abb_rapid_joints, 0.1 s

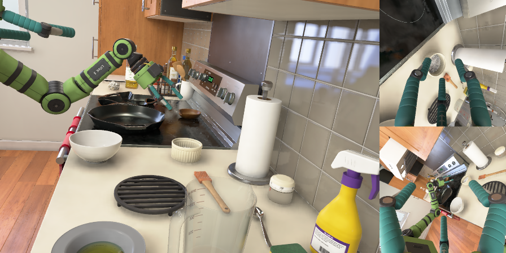R joints -7 65 52 140 -68 52 18, 378 -217 397, 67 74 -8, 67 -65 -36, 102. L joints 45 24 -7 93 -146 88 100, 661 264 164, 71 -18 -68, 70 3 71, 52. Torso joints 769. Camera 481 -749 396, 23 93 -29, 97 -21 11
T_ROB_R: MoveAbsJ [-7.0,64.9,51.9,140.1,-67.5,51.7,18.4], vmax, fine, tool0;
T_ROB_R: g_MoveTo 101.9;
T_ROB_L: MoveAbsJ [45.2,24.1,-7.3,93.5,-146.0,88.1,99.8], vmax, fine, tool0;
T_ROB_L: g_MoveTo 52.4;
Set_torso [768.6];

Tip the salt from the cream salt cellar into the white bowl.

T_ROB_R: MoveAbsJ [-7.0,64.9,51.9,140.1,-67.4,51.7,18.3], vmax, fine, tool0;
T_ROB_R: g_MoveTo 102.0;
T_ROB_L: MoveAbsJ [45.8,19.0,-6.3,80.9,-146.9,81.3,103.8], vmax, fine, tool0;
T_ROB_L: g_MoveTo 51.9;
